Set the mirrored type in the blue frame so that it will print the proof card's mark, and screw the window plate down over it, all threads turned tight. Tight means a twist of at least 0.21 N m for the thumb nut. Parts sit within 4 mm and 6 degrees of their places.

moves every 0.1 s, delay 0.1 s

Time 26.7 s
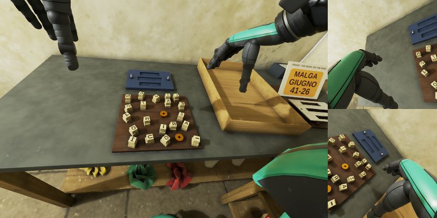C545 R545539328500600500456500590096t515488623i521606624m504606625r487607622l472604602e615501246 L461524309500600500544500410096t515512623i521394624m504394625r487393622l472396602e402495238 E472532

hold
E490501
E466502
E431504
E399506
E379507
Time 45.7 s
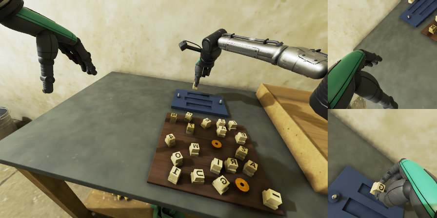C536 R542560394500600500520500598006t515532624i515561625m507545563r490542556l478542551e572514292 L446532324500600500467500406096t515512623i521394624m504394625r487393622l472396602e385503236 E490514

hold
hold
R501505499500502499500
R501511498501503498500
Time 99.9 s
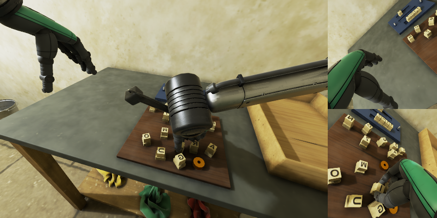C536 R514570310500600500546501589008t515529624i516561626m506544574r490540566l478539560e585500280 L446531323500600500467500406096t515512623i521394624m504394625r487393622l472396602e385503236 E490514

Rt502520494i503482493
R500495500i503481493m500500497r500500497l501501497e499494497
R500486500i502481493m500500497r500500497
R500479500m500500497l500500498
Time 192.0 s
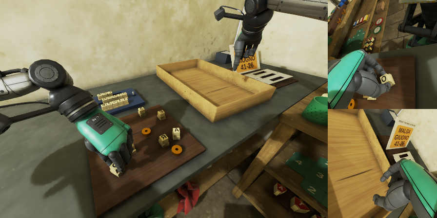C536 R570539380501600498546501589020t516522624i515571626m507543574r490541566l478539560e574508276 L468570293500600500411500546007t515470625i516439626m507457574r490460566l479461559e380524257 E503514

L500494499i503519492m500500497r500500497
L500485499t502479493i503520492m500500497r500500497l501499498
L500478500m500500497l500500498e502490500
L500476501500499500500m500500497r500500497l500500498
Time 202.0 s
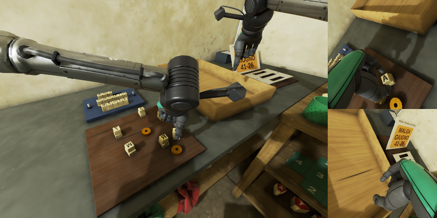C536 R570539380501600498546501589020t516522624i515571626m507543574r490541566l478539560e574508276 L507569320500600499503499400019t515477624i515429626m506457574r490459566l479461559e424503281 E503514

hold
hold
hold
Lt500495500i500506500
hold
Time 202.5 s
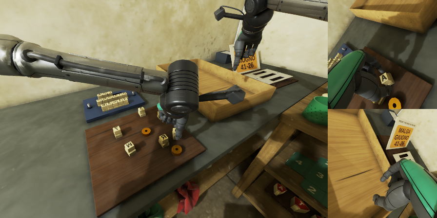C536 R570539380501600498546501589020t516522624i515571626m507543574r490541566l478539560e574508276 L507570320500600499503499400019t515477624i515429626m506457574r490459566l479461559e424503282 E503514

Lt500495500i500507500
Lt500495500i500507500
Lt500496500i500507500
Lt500496500i501507500
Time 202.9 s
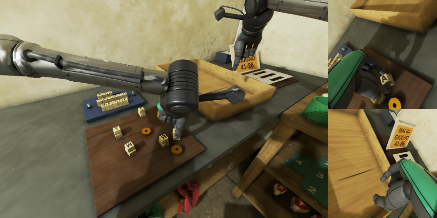C536 R570539380501600498546501589020t516522624i515571626m507543574r490541566l478539560e574508276 L507570320500600499503499400009t515471625i516437626m506457574r490459566l479461559e424503282 E503514

Lt500497499i501506498
Lt501489496i502512495m500500498r500500498l500499498
Lt502481493i503518492m500500497r500500497l501500497
Lt502478493i503519493
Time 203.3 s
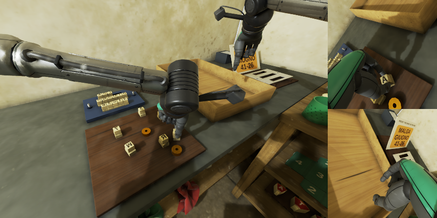C536 R570539380501600498546501589020t516522624i515571626m507543574r490541566l478539560e574508276 L507570320500600499503499400007t515471624i516441625m506456573r490459565l479461558e424503282 E503514

L500495499m500500497r500500497l501500497
L500486499t502480494m500500497r500500497
L500479500i503520492m500500497l500500498e500490495
L500476500m500500497r500500497l500500498
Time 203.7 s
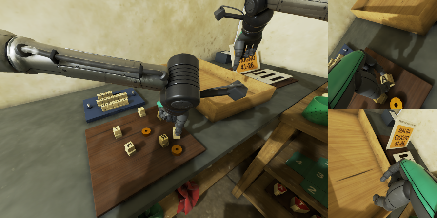C536 R570539380501600498546501589020t516522624i515571626m507543574r490541566l478539560e574508276 L507567320500600499503499400006t515469624i516440626m506456569r491460561l479461555e424503281 E503514

L497479503
L491485508500498500500m500500497r499499497l500499498
L484491516500496500500
L477494522500495500500m500500497l500499498
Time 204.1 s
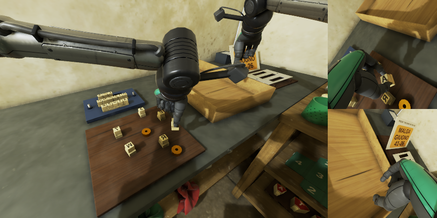C536 R570540380501600498546501589020t516522624i515571626m507543574r490541566l478539560e574508276 L505560322500600499505499400006t515469624i517440626m506456566r490459558l479460553e423500280 E503514

L470496528500494500500
L464497533500493500500t503481493m500499498r500499499l500499499e484504496
L460498538500492500500e485504496
L457498542501491500500e486506497
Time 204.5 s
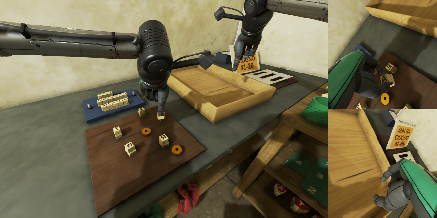C536 R570540380501600498546501589020t516522624i515571626m507543574r490541566l478539560e574508276 L492558334500600499514499401006t515469624i517440626m506456564r490458557l478459551e417502278 E503514

L455499544501490500500t503481494r500499499e487508498
L453500545500490500500e491509500
L454499544500490500500e495509502
L454500544500490501500e499510504
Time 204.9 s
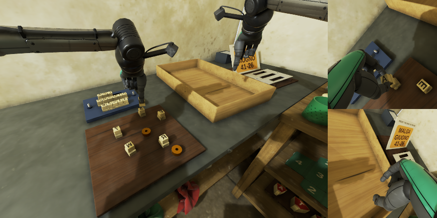C536 R570539380501600498546501589020t516522624i515571626m507543574r490541566l478539560e574507276 L474557353500600499527499404006t515469624i517440626m506455563r490457556l478459551e412504277 E503514

L454499544501490501500e502509505
L454501544501491501500e506510507
L456501543501491500500e509509508
L460504539501491500500
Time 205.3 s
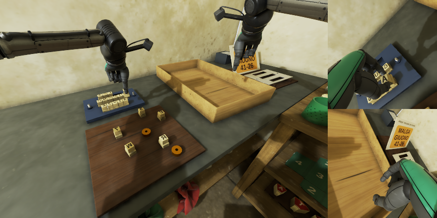C536 R570539380501600499546501589020t516522624i515571626m507543574r490541566l478539560e574507276 L456558371500600499539499408006t515470624i517440626m506455563r490457556l478459551e412508280 E503514

L465503535501492500500
L471504529501494501500
L477506522501495501500
L485508516501496500500t504480493i502519492l500499500
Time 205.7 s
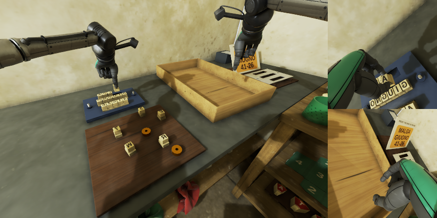C536 R570539380501600498546501589020t516522624i515571626m507543574r490541566l478539560e574508276 L442559385500600499549499413006t515470624i517440626m506455563r490457556l478459551e419513284 E503514

L491507510
hold
hold
hold
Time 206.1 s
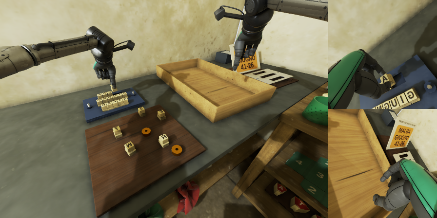C536 R570539380501600498546501589020t516522624i515571626m507543574r490541566l478539560e574508276 L439562388500600499551499414006t517469624i516440625m506455563r490457556l478458551e422517286 E503514

L500499500
L500499500500501501500
L500499501500505503500t501481494
L500499501500508504500
L500500501500506503500
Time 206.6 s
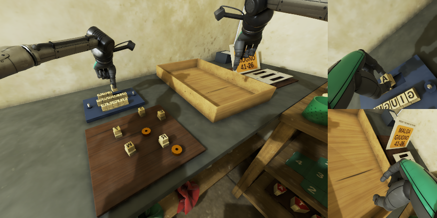C536 R570539380501600498546501589020t516522624i515571626m507543574r490541566l478539560e574508276 L438561388498600500549501413006t517469624i516440625m506455563r490457556l478458551e422516286 E503514

L500502500
L500507500
L500512500
L500513500
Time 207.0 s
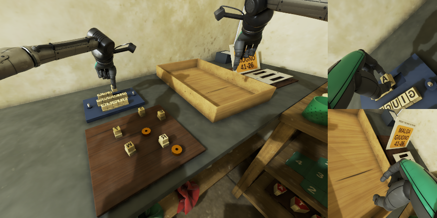C536 R570539380501600498546501589020t516522624i515571626m507543574r490541566l478539560e574508276 L438563389495600500544502410006t517470624i516441625m506455563r490457556l478458551e422517286 E503514

L500510499t500480494
L500508499
L500507499
L498506499e498499498
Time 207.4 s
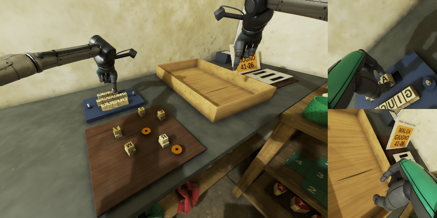C536 R570539380501600498546501589020t516522624i515571626m507543574r490541566l478539560e574508276 L438567389496600500544502410006t516470624i516441625m506455563r490457556l478458551e421519286 E503514

L497504499
L498502499
hold
hold
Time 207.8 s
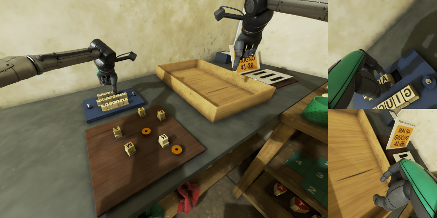C536 R570539380501600498546501589020t516522624i515571626m507543574r490541566l478539560e574508276 L438570389496600500544502410006t516470624i516441625m506455563r490457556l478458551e420519286 E503514

hold
Lt500490497i501510497
Lt499500500i500501500
Lt500501500i500499500
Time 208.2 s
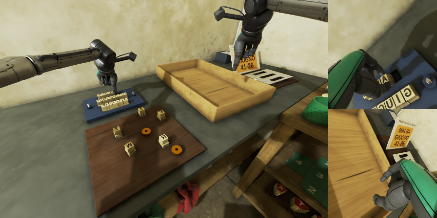C536 R570540380501600498546501589020t516522624i515571626m507543574r490541566l478539560e574508276 L438570389496600500544502410007t516470624i516440626m506455563r490457556l478458551e420519286 E503514

Lt500502500i500499500
Lt500502500i500498500
Lt500502500i499498500
Lt500507500i500490500m500500502r500500503l501502502
Lt500505500i500491500m500501507r500501504l500501503
Lt499503500m500500505r500502507l501502505
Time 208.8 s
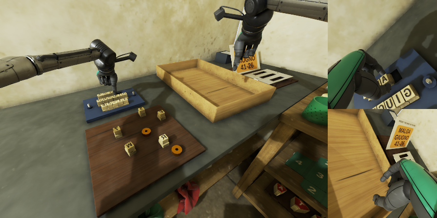C536 R570540380501600498546501589020t516522624i515571626m507543574r490541566l478539560e574508276 L438570389496600500544502410013t516474625i515436626m506455563r490457556l478458551e420519286 E503514

Lm500500506l500501503
Lm500500502r500500504
Lm500500502r500500502l500500502
Lm500500502r500500502
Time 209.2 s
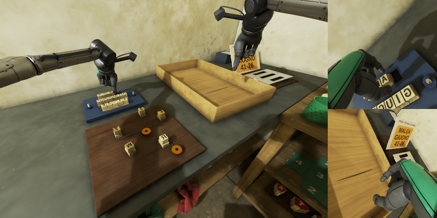C536 R570540380501600498546501589020t516522624i515571626m507543574r490541566l478539560e574508276 L438570389496600500544502410020t515477625i515428626m506456570r490459564l478460556e420519286 E503514

hold
L500497499m500500502r500500502l500500502
L500495499m500500502
L500490500
L500484500r500501500l501501501
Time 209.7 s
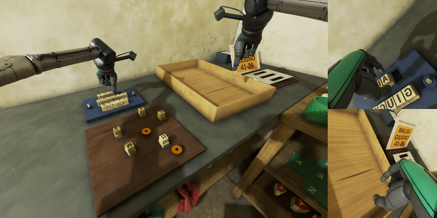C536 R570540380501600498546501589020t516522624i515571626m507543574r490541566l478539560e574508276 L438569388496600500544502410020t515477625i515428626m506456573r490459566l478460559e420519286 E503514

L502481497501501500500m500500501
L504483491500502500500
L507489482500504500500
L512492472500506499500
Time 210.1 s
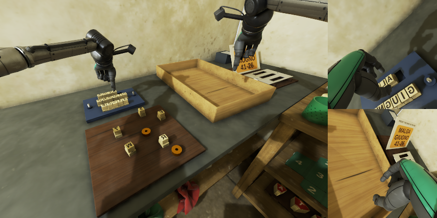C536 R570540380501600498546501589020t516522624i515571626m507543574r490541566l478539560e574508276 L439562386495600500543502410020t515477625i515428626m506456574r490460566l479461560e419516285 E503514

L516494462500511499500e464485479
L520494453500518499500
L524496446499527499500
L525499443498536499500
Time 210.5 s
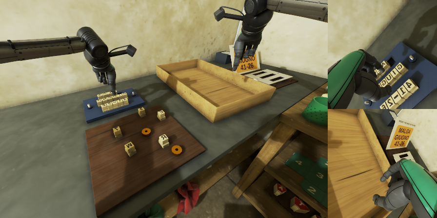C536 R570540380501600498546501589020t516522624i515571626m507543574r490541566l478539560e574508276 L446560370496600502525503403020t515477625i515428626m506456574r490460566l479461560e405511277 E503514

L525499445498541499500e461507469
L522500449498543499500e467509471
L520499455499543499500e474511476
L518501459498544499500e481514483
